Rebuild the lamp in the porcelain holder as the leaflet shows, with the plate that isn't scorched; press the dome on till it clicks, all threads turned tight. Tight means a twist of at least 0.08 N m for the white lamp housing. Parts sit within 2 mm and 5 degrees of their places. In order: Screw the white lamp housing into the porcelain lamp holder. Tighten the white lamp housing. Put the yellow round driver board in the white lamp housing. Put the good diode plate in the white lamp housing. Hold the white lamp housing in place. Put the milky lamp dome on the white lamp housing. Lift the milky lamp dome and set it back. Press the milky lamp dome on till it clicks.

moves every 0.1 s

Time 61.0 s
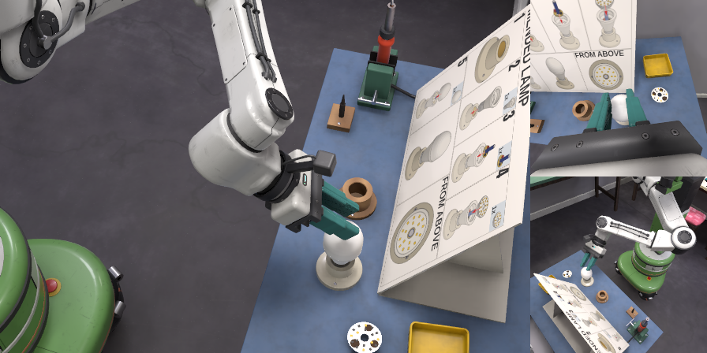C554 R532740407572569496494500400028e477686491

R499466500501500509540
R499471499500500508540
R499476500500500506540
R499481500500500504540
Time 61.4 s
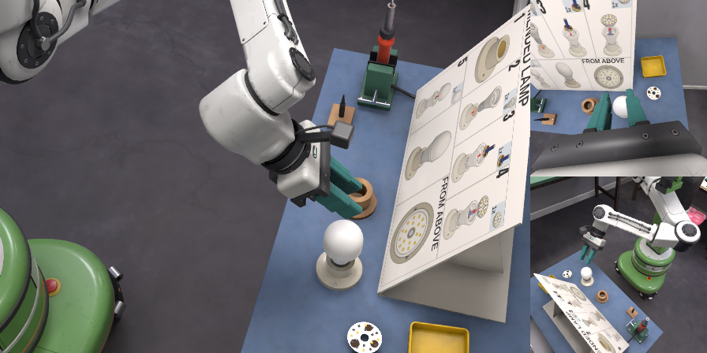C554 R532728407564577496494500400028e481677491

R499490500500500502540
R500497500500500500540
R500500500500500500535
hold
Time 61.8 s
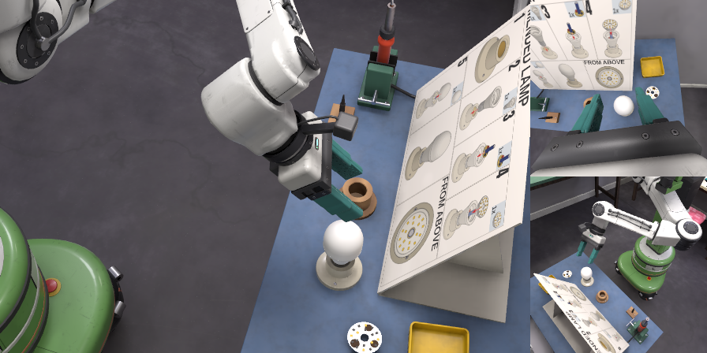C554 R531725407563578496494500400063e482675491

hold
hold
hold
hold
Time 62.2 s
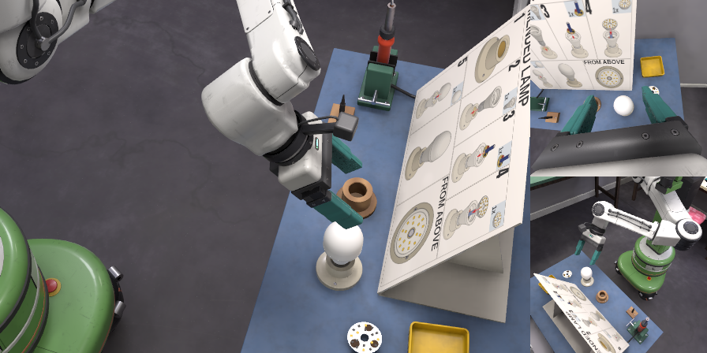C554 R531725407563578496494500400080e482675491

hold
hold
hold
hold
